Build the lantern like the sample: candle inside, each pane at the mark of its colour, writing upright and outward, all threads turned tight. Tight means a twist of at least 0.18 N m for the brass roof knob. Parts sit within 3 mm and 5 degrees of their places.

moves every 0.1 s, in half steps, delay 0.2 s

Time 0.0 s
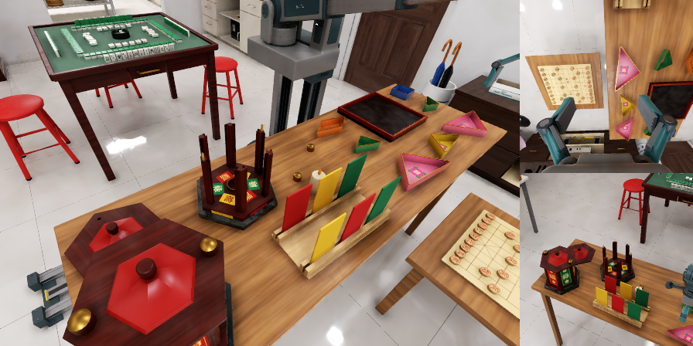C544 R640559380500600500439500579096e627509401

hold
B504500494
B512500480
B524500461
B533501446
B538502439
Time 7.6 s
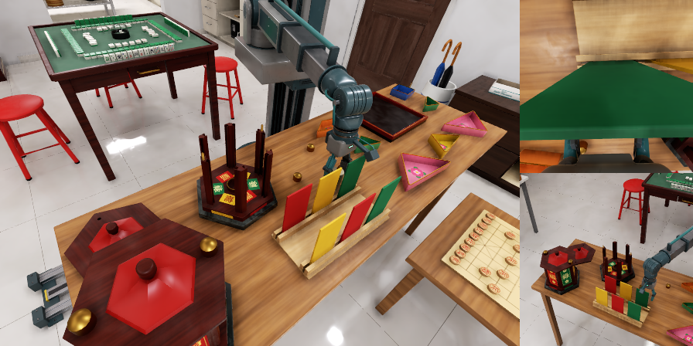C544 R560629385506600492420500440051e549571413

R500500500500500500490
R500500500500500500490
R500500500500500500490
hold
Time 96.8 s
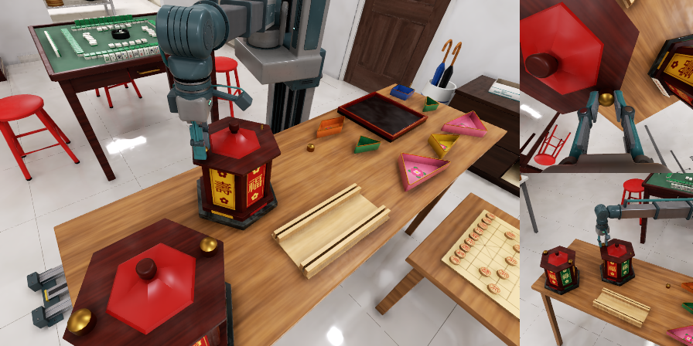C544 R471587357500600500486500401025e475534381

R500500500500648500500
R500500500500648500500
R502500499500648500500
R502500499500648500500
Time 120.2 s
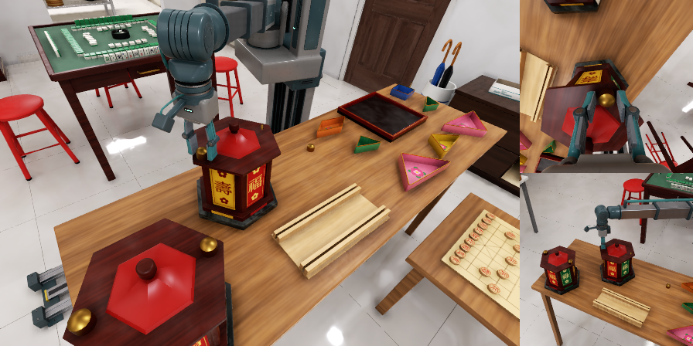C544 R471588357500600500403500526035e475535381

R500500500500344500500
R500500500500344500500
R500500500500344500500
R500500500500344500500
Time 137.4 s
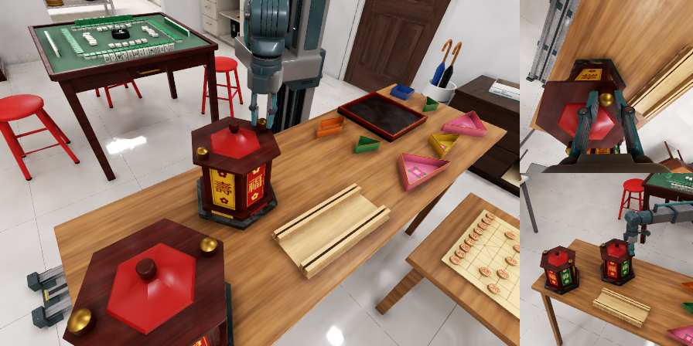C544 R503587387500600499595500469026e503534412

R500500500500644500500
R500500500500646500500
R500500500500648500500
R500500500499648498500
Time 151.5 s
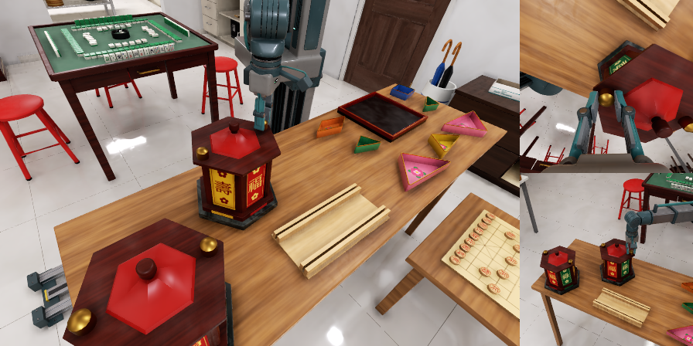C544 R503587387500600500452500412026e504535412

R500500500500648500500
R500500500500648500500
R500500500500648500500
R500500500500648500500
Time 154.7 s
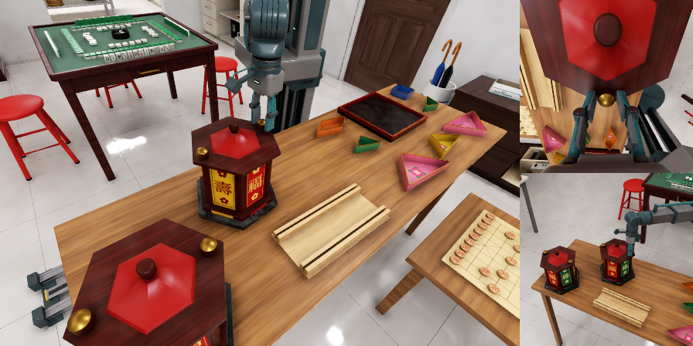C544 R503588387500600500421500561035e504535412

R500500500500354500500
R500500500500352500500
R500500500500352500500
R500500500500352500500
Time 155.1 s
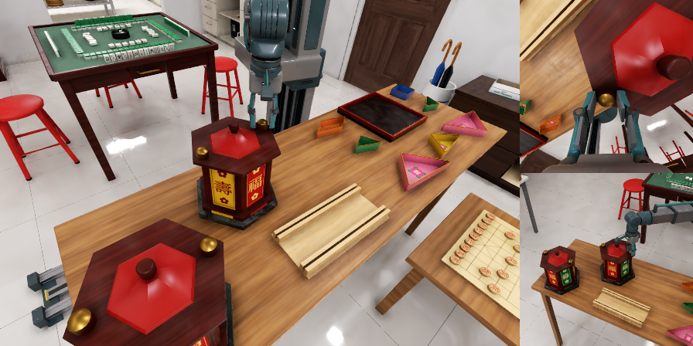C544 R503588387500600500401500483035e503535412

R500500500498352501500
R500500500498352501500
R500500500498352501500
R500500500501352502500
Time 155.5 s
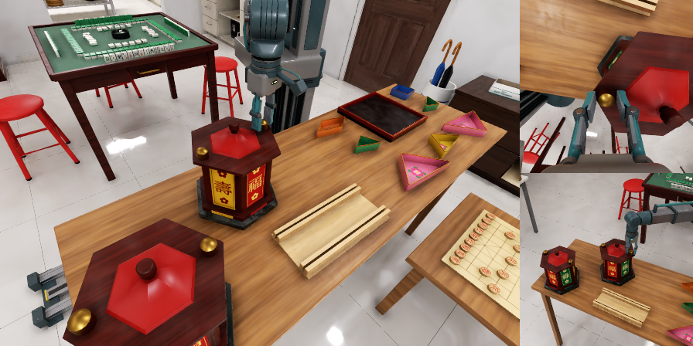C544 R503588387500600500447500415035e503535412

R500500500501352502500
R500500500500352500500
R500500500500354500500
R500500500500356500500
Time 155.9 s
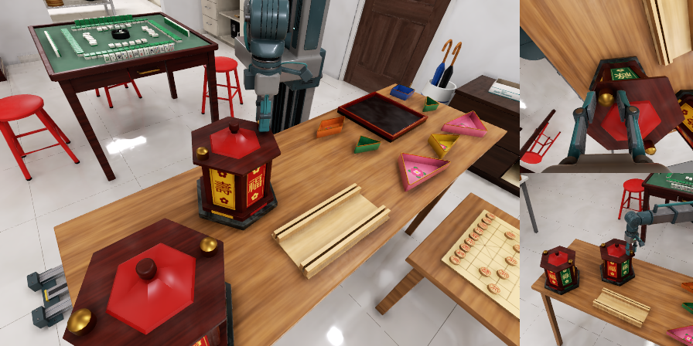C544 R503588387500600500528500404035e504535412

R500500500500374500500
R500500500500400500500
R500500500500438500500
R500500500500468500500
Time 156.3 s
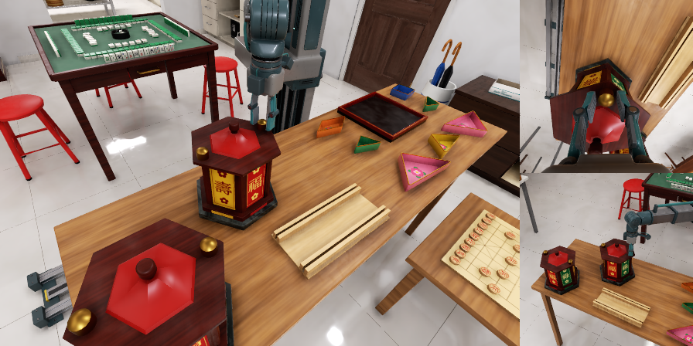C544 R503588387500600500588500453035e504535412

hold
hold
hold
hold
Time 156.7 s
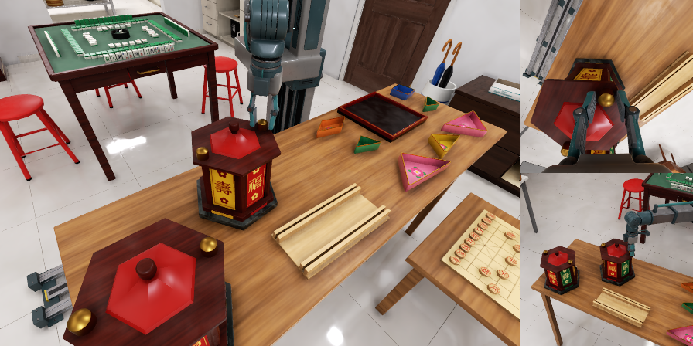C544 R503588387500600500598500479035e503535412

R500500500500524500465
R500500500500552500500
R500500500500592500500
R500500500500620500500
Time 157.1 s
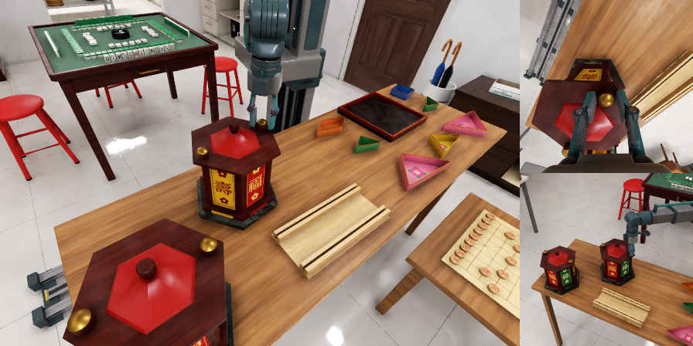C544 R503588387500600500597500474033e503535412

R500500500500638500500
R500500500500644500500
R500500500500646500500
R500500500500648500500
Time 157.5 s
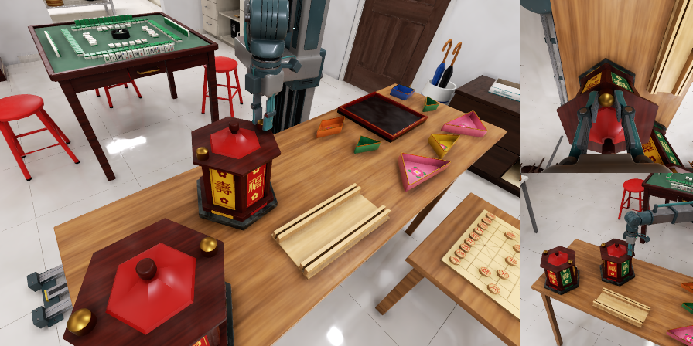C544 R503588387500600500560500420025e503535412

R500500500500648500500
R500500500500648500500
R500500500500648500500
R500500500500648500500
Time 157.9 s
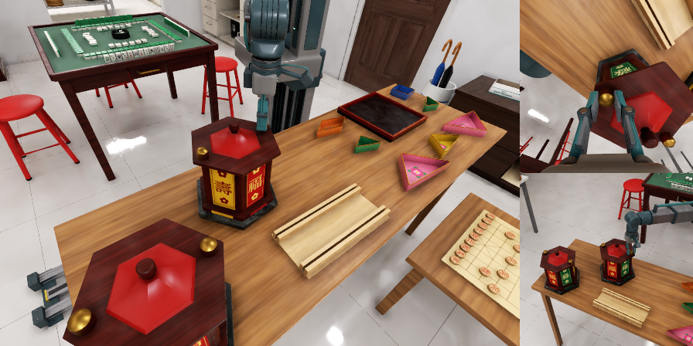C544 R503588387500600500481500402025e504535412

R500500500500648500500
R500500500500648500500
R500500500500648500500
R500500500500648500500
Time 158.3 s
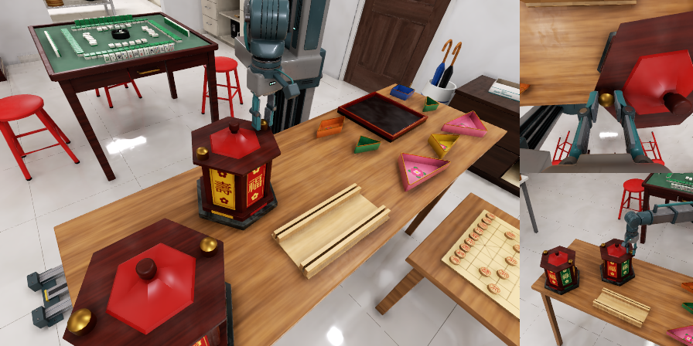C544 R503588387500600500415500448025e504535412

R500500500500648500500
R500500500500648500500
R500500500500648500500
R500500500500648500500
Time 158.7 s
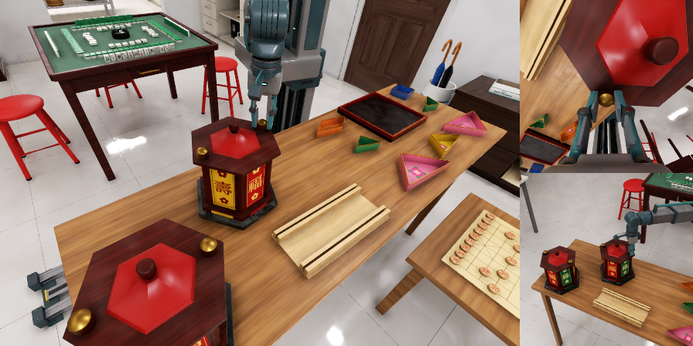C544 R503588387500600500404500529025e504535412

R500502500500648500500
R500502500500646500500
R500502500500646500500
R500502500500648500500
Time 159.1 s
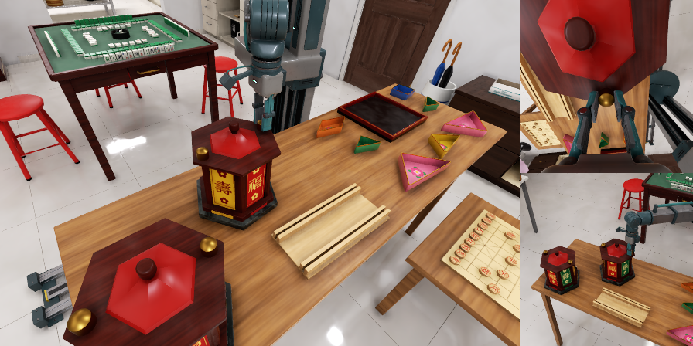C544 R503588387500600500457500590025e503535412

R500502500500648500500
R500502500500648500500
R500502500500648500500
R500502500500644500500
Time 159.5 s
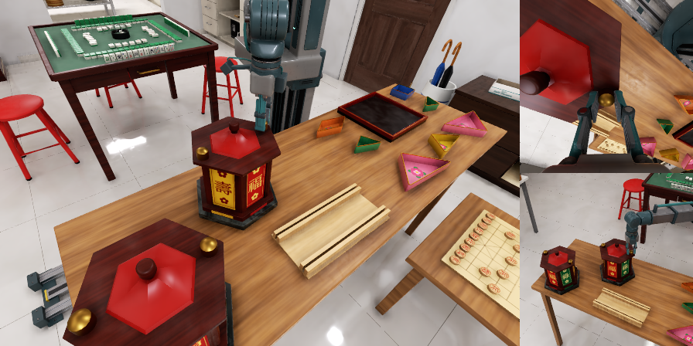C544 R503588387500600500538500592025e503535412

R500502500500626500500
R500502500500596500510
R500502500500540500500
R500500500500480500500
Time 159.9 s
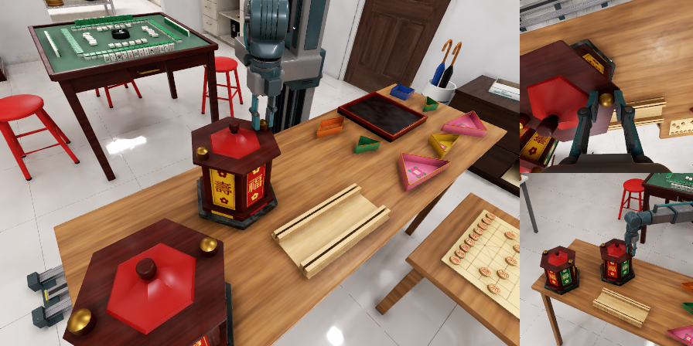C544 R503588387500600500592500539025e503535412

R500500500500420500500
R500498500500380500500
R500500500500356500500
R500500500500348500500
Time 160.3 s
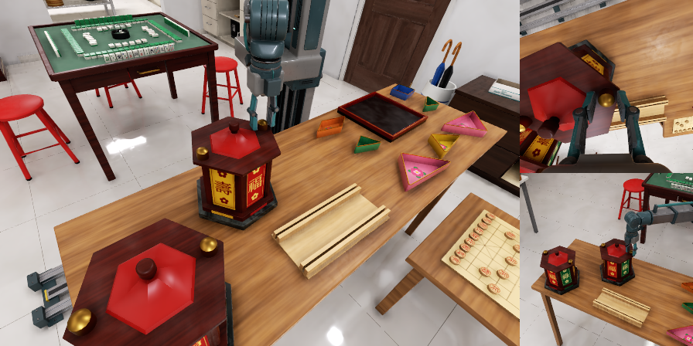C544 R503588387500600500587500550036e503536412

R500500500500344500500
R500500500500344500500
R500500500500344500500
R500500500500344500500
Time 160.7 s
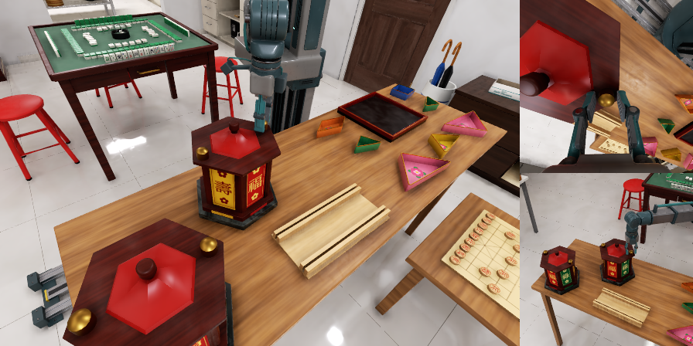C544 R503588387500600500519500598036e503536412

R500500500500344500500
R500500500500344500500
R500500500500344500500
R500500500500344500500
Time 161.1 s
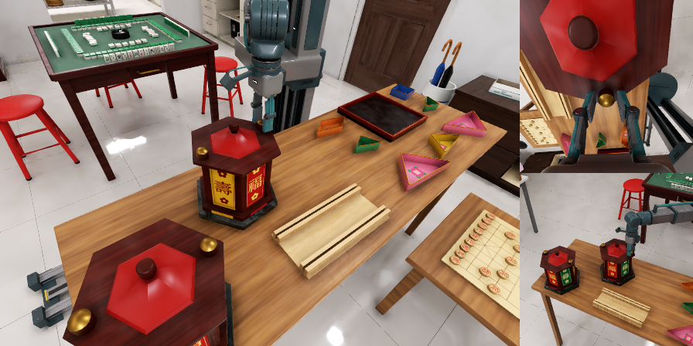C544 R503588387500600500436500577036e503536412

R500500500500344500500
R500500500500342500500
R500500500500342500500
R500500500500344500500
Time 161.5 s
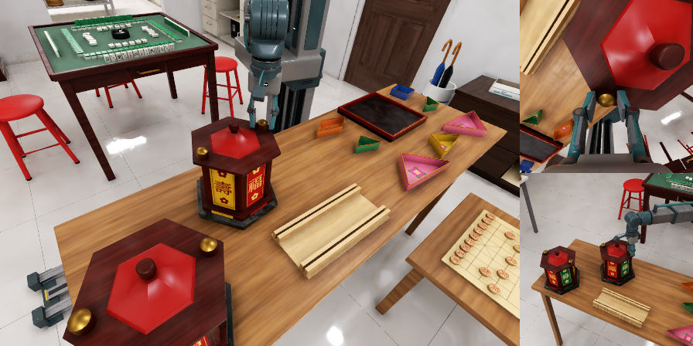C544 R503588387500600500400500499036e503536412

R500500500500344500500
R500500500498344501500
R500500500498344501500
R500500500500344500500
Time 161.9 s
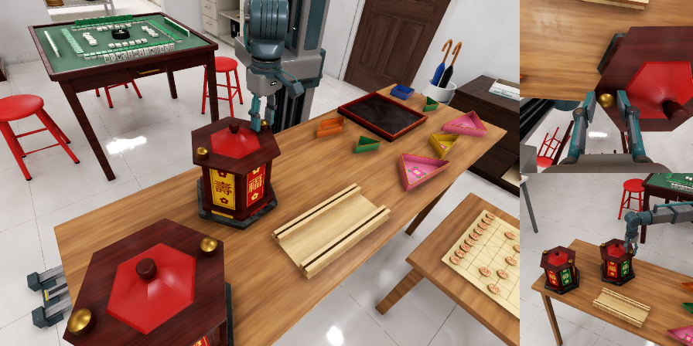C544 R503588387500600500438500422036e503536412

R500500500500344500500
R500500500500348500500
R500500500500368500500
R500500500500396500500
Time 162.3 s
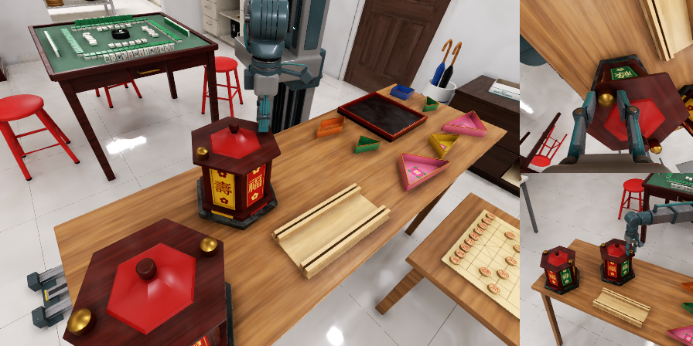C544 R503588387500600500521500402036e503536412

R500500500500434500500
hold
hold
hold
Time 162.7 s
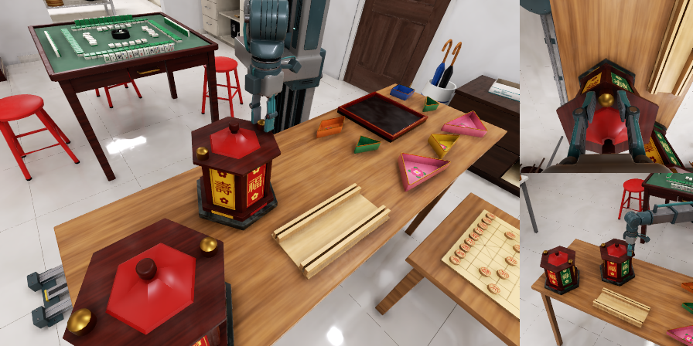C544 R503588387500600500570500428036e503536412

hold
R500500500500516500464
R500500500500536500500
R500500500500564500500
R500500500500584500500
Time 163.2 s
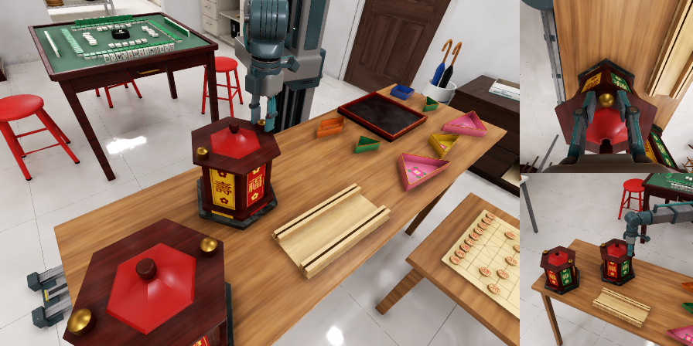C544 R503588387500600500571500429036e503536412

R500500500500596500500
R500500500500602500500
R500500500500602500500
R500500500500604500500
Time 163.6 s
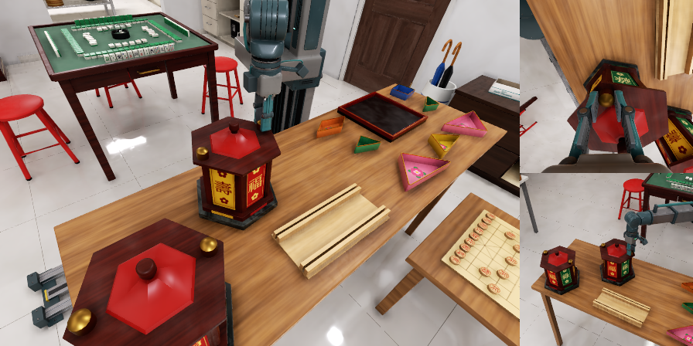C544 R503588387500600500536500407026e503536412

R500500500500604500500
R500500500500604500500
R500500500500604500500
R500500500500604500500
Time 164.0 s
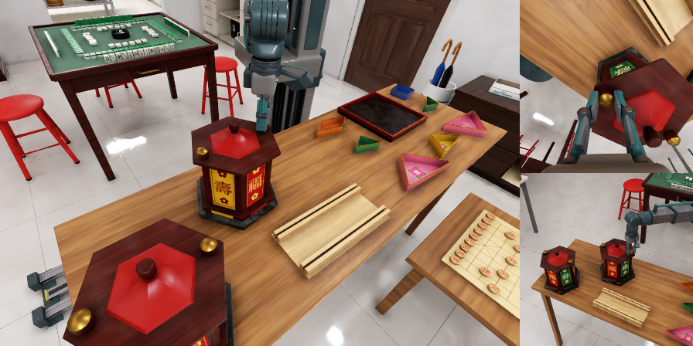C544 R503588387500600500478500402025e503536412

R500500500500604500500
R500500500500604500500
R500500500500604500500
R500500500500604500500
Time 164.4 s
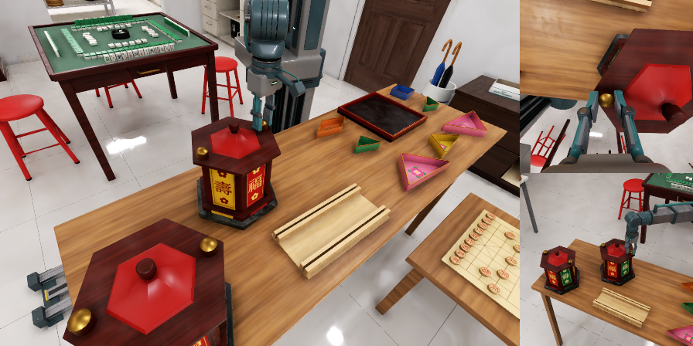C544 R503588387500600500428500431025e504536412

R500500500500604500500
R500500500500604500500
R500500500500604500500
R500500500499604498500
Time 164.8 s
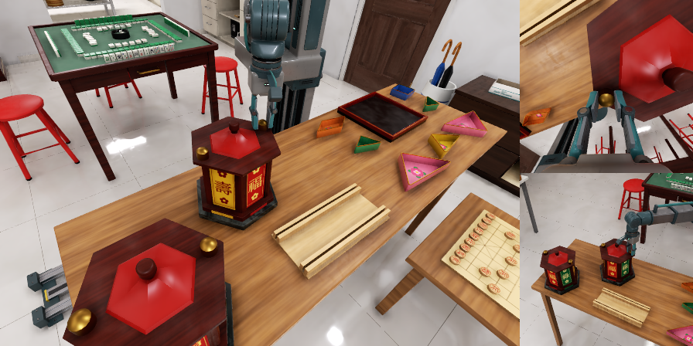C544 R503588387500600500401500483025e504536412

R500500500499604498500
R500500500499604498500
R500500500500604500500
R500500500500602500500
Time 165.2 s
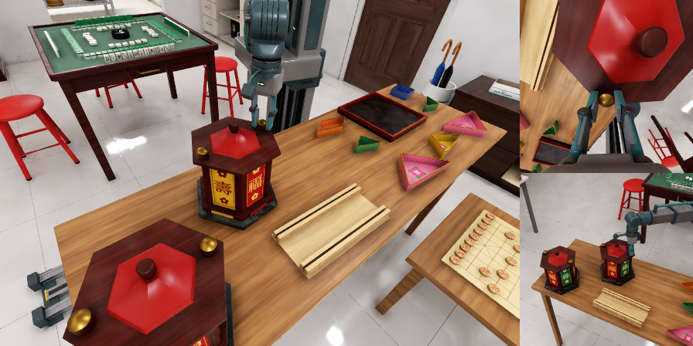C544 R503588387500600500409500540025e504536412

R500500500500486500500
hold
hold
hold
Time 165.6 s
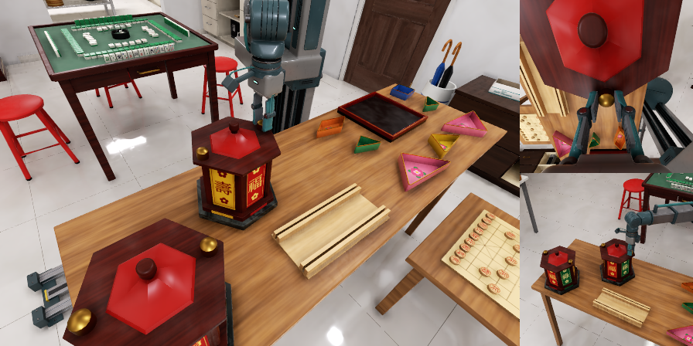C544 R503588387500600500437500578026e504536412

hold
R500500500500514500500
R502500499500534500500
R502500499500560500500
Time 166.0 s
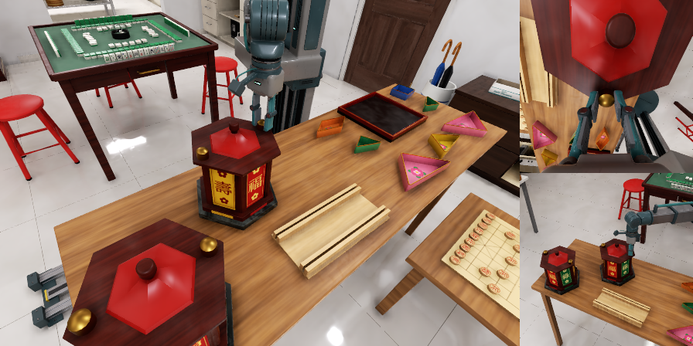C544 R503588387500600500421500561025e503536412

R502500499500578500500
R502500499502590499500
R502500499502594499500
R502500499500596500500
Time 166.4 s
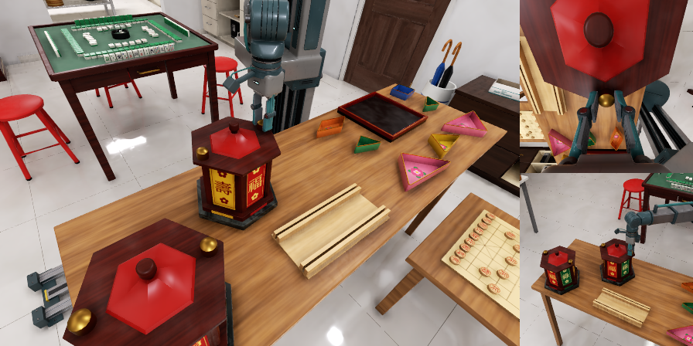C544 R503588387500600500438500579026e504536412

R502500499500594500500
R502500499500582500500
R499500498500568500500
R499500498500544500500
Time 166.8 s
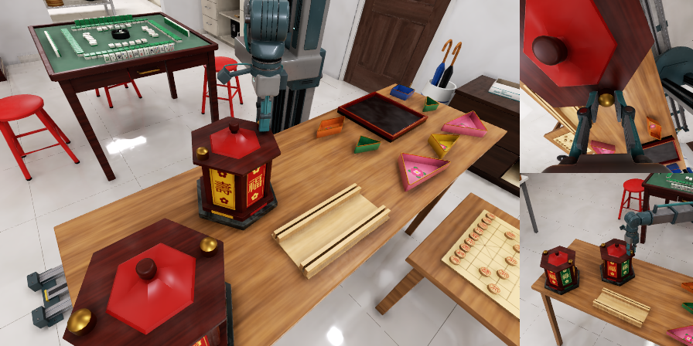C544 R504588387500600500487500599026e504536412

hold
hold
hold
hold
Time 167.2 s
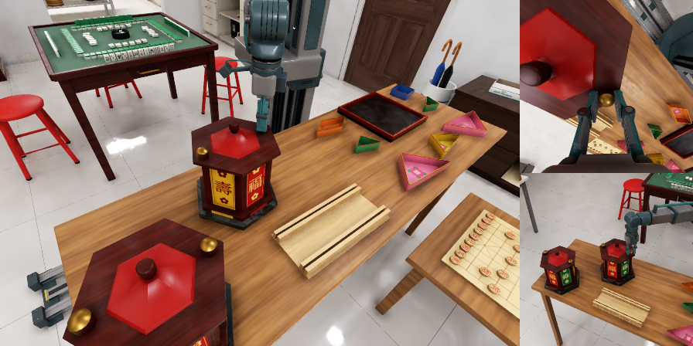C544 R504588387500600500516500599026e504536412

R500500500500502500512
hold
hold
hold
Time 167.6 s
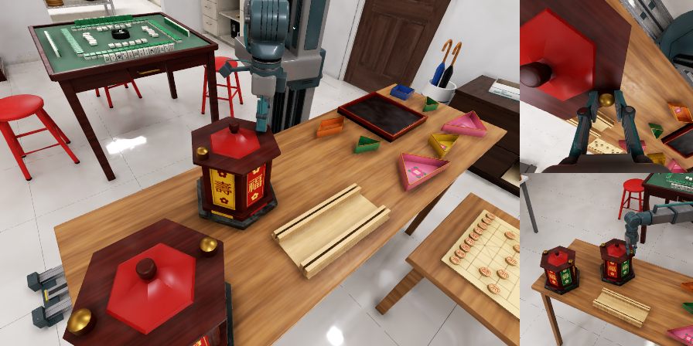C544 R503588387500600500517500599029e504536412

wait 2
R500482500
R500462500500500500540
R500428503500500500540
R501404512500500500540
